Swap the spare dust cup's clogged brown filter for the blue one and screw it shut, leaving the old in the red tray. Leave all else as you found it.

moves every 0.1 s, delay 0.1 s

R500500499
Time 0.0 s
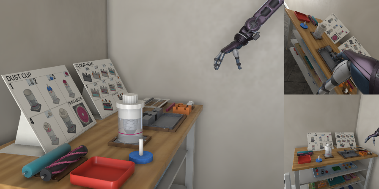C511 R593534582500600500400500498081t513490603i518589604m503590605r489590602l476588586e665446578

hold
Ri501500500r500491501l500498501
Rm501500500r500464495l502480506
Ri502500500m502500500r502447472l505455497
Rr502458456l506449473
Rr502482464l503470461
Rl502491469
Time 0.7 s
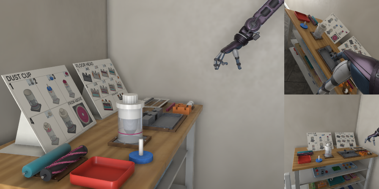C511 R592534582500600500400500498081t513490603i520589604m505590605r491536575l481541582e665446579

Rl500500489
Rr500500496l500500496
R500499499r500500498l500500498
R500499500499501501500r500500498
R500498502497504503500
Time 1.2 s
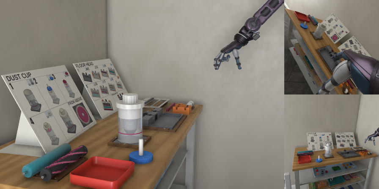C511 R592534582500600500400500498081t513489603i520589604m505590605r492533557l482532551e665446579

R500497505494506506500
R500497507491508508500
R499498509489510510500
R498499511487513511500
R498501511484514512500
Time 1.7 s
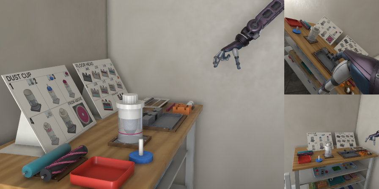C511 R592533585488599488401490510081t513489603i520589604m505590605r492533556l482532550e671450585

R496503510482515513500
R494506508480516513500
R491510505477517513500e519547528
R488515499476516512500e514554527
R484519492475515510500e505557524
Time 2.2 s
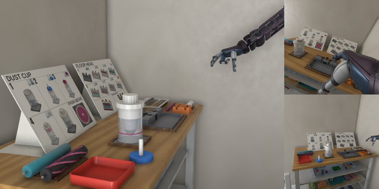C511 R588535589461585464412478542081t513489603i520589604m505590605r492533556l482532550e682467598

R479521482474513507500e495559520
R473522471473511505500e487561517
R469522459474508502500e475561512
R465520447476504499500e463553505
R464516434479500496500e452546500
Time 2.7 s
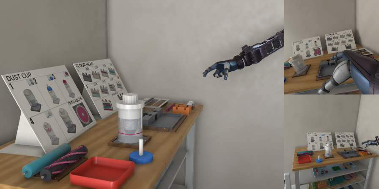C511 R577545578442557441426495567081t513489603i520589604m505590605r492533556l482532550e678497607

R466510425482496494500e445537493
R471504417486493491500e439525486
R477499413492490489500e435511480
R485497414497488488500e435497475
R494496419503487487500e437485469
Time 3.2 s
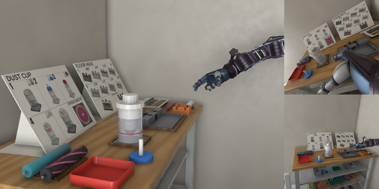C511 R561549539454544423423523559081t513489603i520589604m505590605r492533556l482532550e649514602

R502497428509488485500e442472466
R509498439514489485500
R513498453519490486500e458456461
R516498467522492487500e466446458
R515496481525495489500e476443458
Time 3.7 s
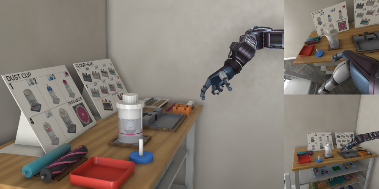C511 R563549505484565426420535548081t513489603i520589604m505590605r492533556l482532550e621501584

R515494493527498490500e484447458
R514490502527500492500e492448460
R512488509526502494500e498453462
R510486514524503495500e504456464
R509484516522505496500e508460468
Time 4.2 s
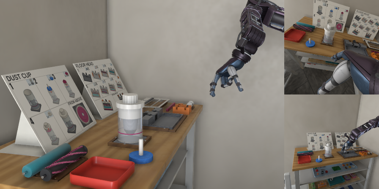C511 R570547504498592462423523559081t513489603i520589604m505590605r492533556l482532550e613474564

R508482517520505498500e509467470
R507483515517506499500e510473475
R505485513514505499500e509478479
R504487510510504499500e508484484
R503491507507503500500e505489489
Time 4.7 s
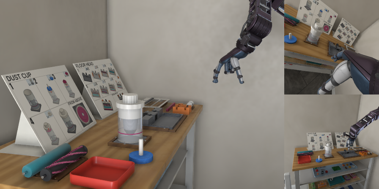C511 R574539514500600493430505571081t513489603i520589604m505590605r492533556l482532550e618457550

R503495503504502500500
hold
hold
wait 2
R501499498
R501499497
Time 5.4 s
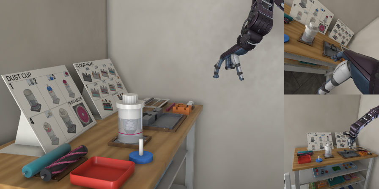C511 R575536516500600500432500573081t513489603i520589604m505590605r492533556l482532550e620454547

hold
hold
hold
B501500500
B507500500
B516499500
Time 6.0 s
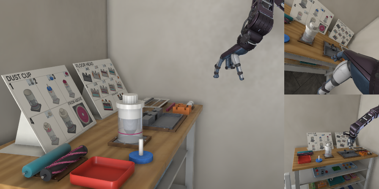C511 R575536516500600500432500573081t513489603i520589604m505590605r492533556l482532550e619454547

B526499500
B535499500
B543499499
B549498499
B555498500
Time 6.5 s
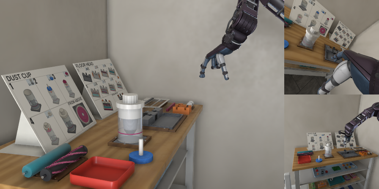C511 R559536516500600500432500573081t513489603i520589604m505590605r492533556l482532550e604454547

B559498500
B563498499
B563498499
B563498500
B559498500
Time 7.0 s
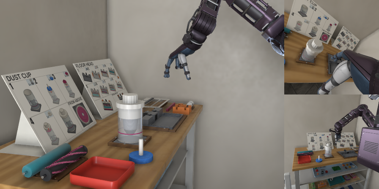C511 R526536517500600500432500574081t513489603i520589604m505590605r492533556l482532550e571454548

B555498500
B550499499
B544499499
B535499500
B527499500
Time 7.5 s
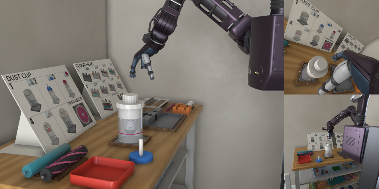C511 R497537518501600500432501574081t513489603i520589604m505590605r492533556l482532550e542454548

B517499500
B507500500
hold
hold
hold
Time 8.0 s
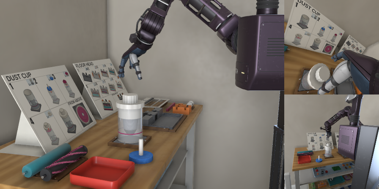C511 R489536518500600500432500574081t513489603i520589604m505590605r492533556l482532550e534454548

hold
R498510505500508500500t500504501i500495501m500495500
R499519511500516500500t500505501i500492501
R500524513500519500500m500495500
R499525512501520500500t500506500i500495500m500495500
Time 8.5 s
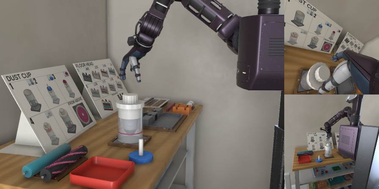C511 R489540520500600500440501580079t513493604i520584605m505586605r492533556l482532550e532457548

R499526508501520500500t500506500i500495500m500495500
R500527504500519500500t500506500i500495500m500495500
R501527501500515501500t500506500i500495500m500495500
R501524500500511501500t500506500i500495500m500495500e489516489
R501515499500506500500t500506500i500495500m500495500
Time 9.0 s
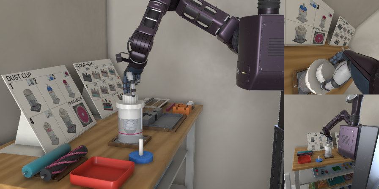C511 R488554524500600500470500595063t513501604i520575605m505578605r492533556l482532550e524466544

Rt500506500i500495500m500495500
Rt500505500i500495500m500495500
Rt499500500i500501500m500495500
Rt500501500i500499500m500499500
Rt500515499i499493500m500494499r500501498l500501499
R501499499500499500500t502529495i499486499m500488498r500500497l501500498
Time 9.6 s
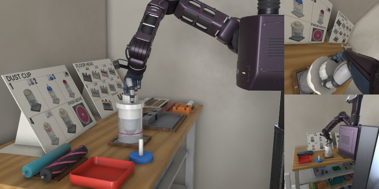C511 R488558524500600500475500597052t513507604i520571605m505572605r492533556l482532550e523468542

R501499499500497500500t503537490i498481497m500483496l501500498
R501499499500495500500m500483496r500500497l501500498
R501499499500494501500t503537489i498480496m500481495l501500498
R501499499500492501500r500500498
R501499499500488500500t502536489r500500498l500500498
